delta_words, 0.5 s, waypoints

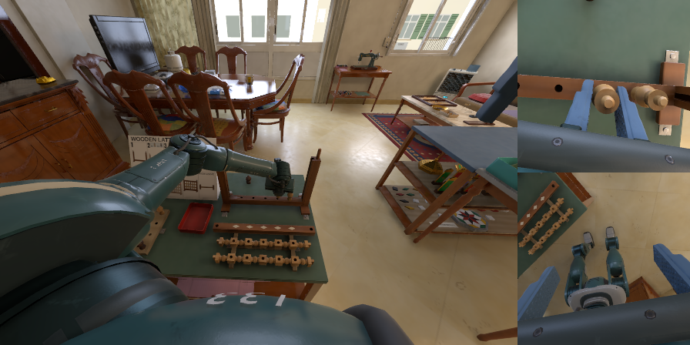R 305 69 156, 0 100 0, 86 0 -51, 110. L 89 566 529, 6 91 41, 98 1 -18, 25. Base. Head 31 41. Camera 659, 0 65 76, 100 0 0

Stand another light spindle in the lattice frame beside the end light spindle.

R right 0 L left 2 down 2 away 2 tipaway 0 close 10 B500500500
